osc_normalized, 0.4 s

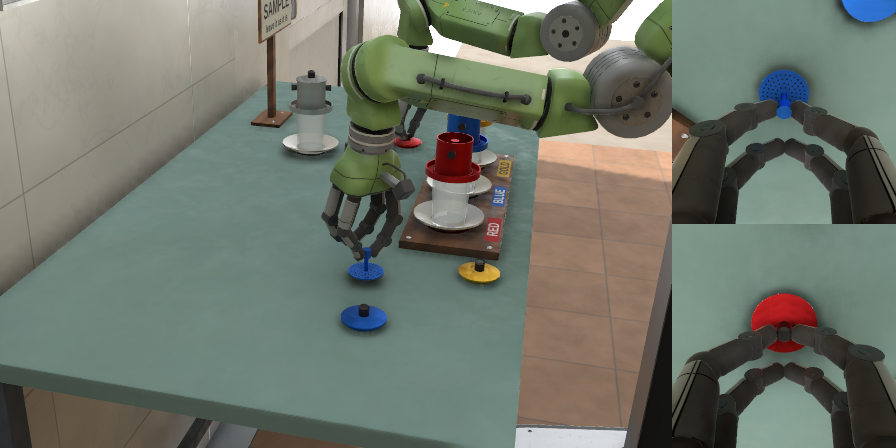R 399 -417 27, 9 -7 -99, 57 82 0, 10, tips 18 -12 146, 18 13 145, -18 6 144, -18 -7 144. L 481 162 50, 6 -10 -99, 83 56 0, 7, tips 18 11 147, 18 -12 147, -18 -5 144, -18 7 144. Base. Camera 496 1211 557, 2 -91 -42, -100 -3 2

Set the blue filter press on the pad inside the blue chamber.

[0.000, 0.000, 0.000, 0.000, 0.000, 0.000, 1.00, 0.000, 0.000, 0.000, 0.000, 0.000, 0.000, 0.000, 0.000, 0.000, 0.000, 0.000, 0.000, -0.089, -0.260, 0.409, 0.000, 0.000, 0.000, 1.00, 0.000, 0.000, 0.000, 0.000, 0.000, 0.000, 0.000, 0.000, 0.000, 0.000, 0.000, 0.000, 0.000, 0.000, 0.000]
